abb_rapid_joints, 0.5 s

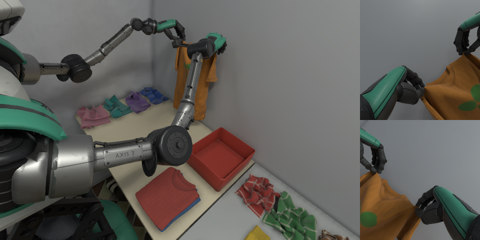R joints 71 16 -41 72 28 -40 20, 740 -35 470, 66 25 -70, 66 26 71, 0, tips 16 44 122, 21 59 126, 4 57 125, -12 52 122, -28 54 109. L joints 65 24 -24 73 49 -43 -7, 741 168 472, 65 -28 -71, -65 27 -71, 0, tips 16 -45 122, 21 -58 125, 4 -55 124, -12 -52 121, -28 -54 110. Torso joints 330. Base. Camera 110 -499 707, 55 54 -63, 74 -67 8
T_ROB_R: MoveAbsJ [70.8,15.7,-40.8,72.3,27.8,-40.4,20.5], vmax, fine, tool0;
T_ROB_R: g_MoveTo 0.0;
T_ROB_R: Set_thumb [16.3,43.7,122.3];
T_ROB_R: Set_index [20.8,59.0,125.7];
T_ROB_R: Set_middle [4.1,57.4,125.3];
T_ROB_R: Set_ring [-12.4,51.6,121.8];
T_ROB_R: Set_little [-27.8,53.5,109.3];
T_ROB_L: MoveAbsJ [64.5,23.9,-24.0,73.2,49.0,-43.1,-6.6], vmax, fine, tool0;
T_ROB_L: g_MoveTo 0.0;
T_ROB_L: Set_thumb [16.3,-45.1,121.5];
T_ROB_L: Set_index [21.0,-58.3,125.4];
T_ROB_L: Set_middle [4.5,-55.5,124.3];
T_ROB_L: Set_ring [-12.4,-52.5,121.4];
T_ROB_L: Set_little [-27.9,-54.5,109.5];
Set_torso [329.6];
Set_base [0.0,0.0,0.0];

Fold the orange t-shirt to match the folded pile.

T_ROB_R: MoveAbsJ [65.2,17.2,-40.8,76.6,24.4,-39.3,22.7], vmax, fine, tool0;
T_ROB_R: g_MoveTo 0.6;
T_ROB_R: Set_thumb [17.3,56.4,117.2];
T_ROB_R: Set_index [20.2,47.2,121.3];
T_ROB_R: Set_middle [4.0,52.5,122.6];
T_ROB_R: Set_ring [-12.4,51.5,121.8];
T_ROB_L: MoveAbsJ [58.2,25.3,-23.7,77.8,46.9,-40.8,-5.2], vmax, fine, tool0;
T_ROB_L: Set_thumb [17.5,-56.2,116.8];
T_ROB_L: Set_index [20.2,-46.8,121.1];
T_ROB_L: Set_middle [4.7,-52.8,123.0];
T_ROB_L: Set_ring [-12.5,-52.4,121.4];
T_ROB_L: Set_little [-27.8,-55.1,109.5];
Set_base [0.0,-0.2,0.0];
